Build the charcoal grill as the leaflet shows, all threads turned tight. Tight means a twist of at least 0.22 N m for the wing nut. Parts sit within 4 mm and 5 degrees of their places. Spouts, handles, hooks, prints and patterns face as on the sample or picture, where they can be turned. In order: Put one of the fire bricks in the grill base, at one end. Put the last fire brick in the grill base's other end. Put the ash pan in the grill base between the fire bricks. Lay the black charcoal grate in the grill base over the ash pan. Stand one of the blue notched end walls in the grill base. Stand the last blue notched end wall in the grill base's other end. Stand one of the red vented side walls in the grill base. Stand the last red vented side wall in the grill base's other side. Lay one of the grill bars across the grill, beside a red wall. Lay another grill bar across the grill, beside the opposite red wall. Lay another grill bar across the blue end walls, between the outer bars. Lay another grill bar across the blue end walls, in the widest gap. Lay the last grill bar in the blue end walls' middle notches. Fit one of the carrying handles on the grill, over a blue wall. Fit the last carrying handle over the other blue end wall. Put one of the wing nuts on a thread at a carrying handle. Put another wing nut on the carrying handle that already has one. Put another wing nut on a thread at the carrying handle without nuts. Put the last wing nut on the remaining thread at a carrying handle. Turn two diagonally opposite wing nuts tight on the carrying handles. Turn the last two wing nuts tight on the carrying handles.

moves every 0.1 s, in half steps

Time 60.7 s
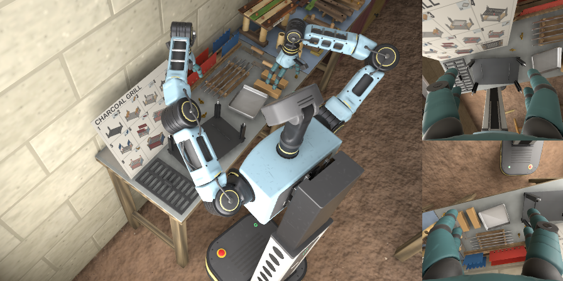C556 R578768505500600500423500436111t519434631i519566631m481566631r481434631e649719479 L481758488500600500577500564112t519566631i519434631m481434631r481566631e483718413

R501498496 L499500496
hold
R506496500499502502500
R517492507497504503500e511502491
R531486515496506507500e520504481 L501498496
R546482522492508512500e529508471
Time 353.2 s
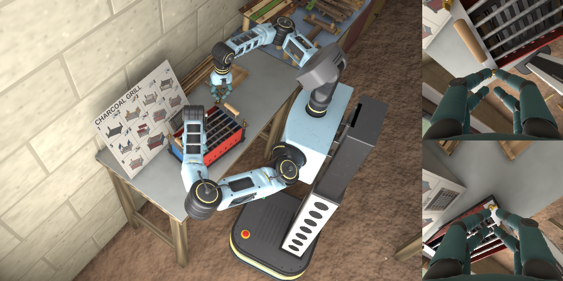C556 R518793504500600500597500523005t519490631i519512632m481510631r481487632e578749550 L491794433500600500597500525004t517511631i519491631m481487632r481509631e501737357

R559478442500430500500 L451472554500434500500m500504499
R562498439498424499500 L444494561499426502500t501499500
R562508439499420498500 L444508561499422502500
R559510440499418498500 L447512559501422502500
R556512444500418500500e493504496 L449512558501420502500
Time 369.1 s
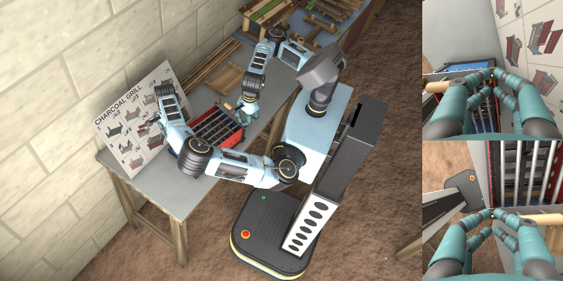C556 R543801476500600500428500569003t519490631i519510631m481510631r481491631e572760545 L466801460500600500432500573002t519509631i519491631m481490631r481509631e495734390

R502506501500330500500 L502506501500330500500
R502512499500346500500 L502512501500346500500
R502520499500430500500 L502520499500430500500
R502524499500526500500 L502522499500526500500
R502518499500606500500 L502518499500606500500
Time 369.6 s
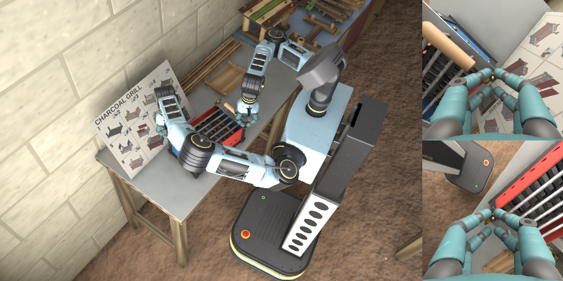C556 R543804476500600500400500503003t519490631i519510631m481510631r481491631e572762545 L466804460500600500400500508002t519509631i519491631m481490631r481509631e496732391

R500510500500646500500 L502510499500646500500
R500504500500662500500 L502504499500662500500e494518498
R502502501500666500500r500499500 L502502501500668500500t500501500
R502502499500668500500 L502500501500670500500
R502502499500670500500 L502500501500670500500
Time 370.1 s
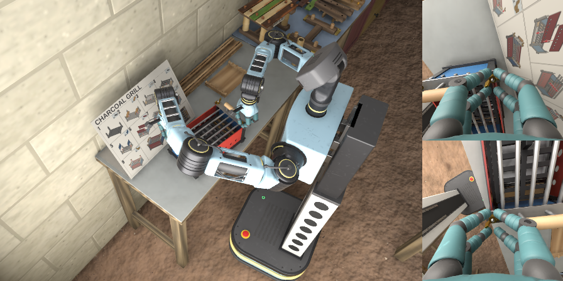C556 R543805476500600500450500586002t519490631i519509631m481510631r481491631e573763545 L466805460500600500455500589001t519509631i519491631m481491631r481509631e494736390

R502500499500670500500 L502500501500670500500
R502500501502670501500r500498500e500498500 L502500499500668500500t499502500m500499499e497516497
R502500501502670501500 L502500499500668500500
R502500501502670501500 L502500499501670498500
R502500499500670500500 L502500499501670498500
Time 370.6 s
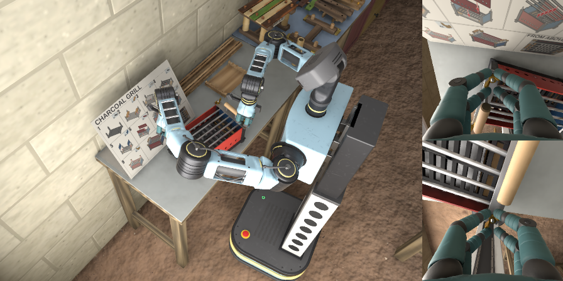C556 R543806476500600500556500583002t519490631i519509631m481510631r481491631e572763545 L466806460500600500561500580002t518509631i519491631m481490630r481509631e493739389

R502500499500670500500i500502501r500498501 L502500501501670498500t500501501e498512499
R502500499500670500500 L502498499500670500500m500500501
R502498499500652500500 L502498501500654500500
R502496499500570500500 L502496499500570500500
R502492499500474500500 L502492499500472500500
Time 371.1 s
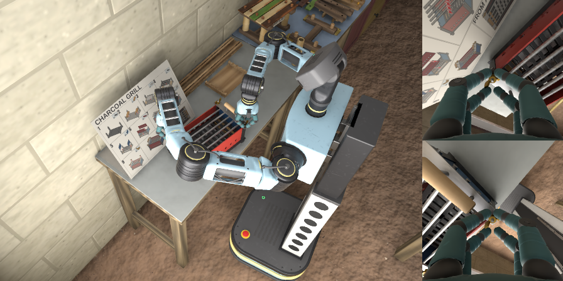C556 R543805476500600500600500497003t519490631i519509631m481510631r481490631e573764545 L466806460500600499600500491003t518510631i519491631m481490631r481509631e493741389

R502486499500394500500e498478501 L502484499500394500500
R502480501500354500500i500501500r500501500e499462504 L502478499502354501500e503482503
R502480501500338500500i500500499e499462504 L502478499500338500500t500499500e507474506
R502482501500334500500 L502482501500334500500
R502488501500332500500i500499500 L502488501499332502500
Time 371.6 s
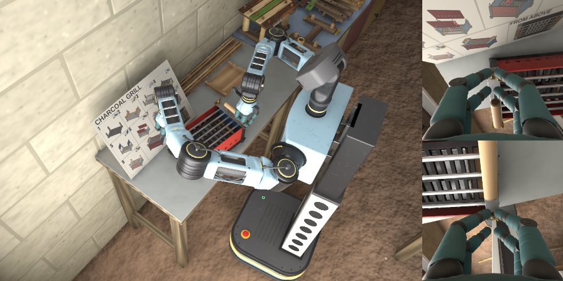C556 R543802476500600500569500573003t519490631i519510631m481510631r481490631e572759546 L466802460500600500573500569003t518510631i519491631m481490631r481509631e494738389

R502492499500330500500 L502492501499332502500
R502496499500330500500 L502496499499330502500
R502498499500330500500 L502498499500330500500
R502500499500330500500 L502498499500330500500e506482508
R502500501498332499500 L502498499500330500500
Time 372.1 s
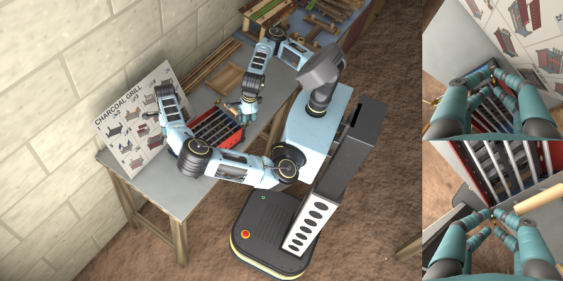C556 R543802476500600501464500593003t519490631i519510631m481510631r481490631e572759545 L466802460500600500470500595002t518509631i519491631m481490631r481509631e495735389

R502500501498332499500 L502498501500330500500
R502500501498332499500 L502500499500330500500
R502506499500330500500 L502506501500330500500
R501512498500346500500 L502512499500348500500e505486512
R502520499500430500500 L502520499500430500500
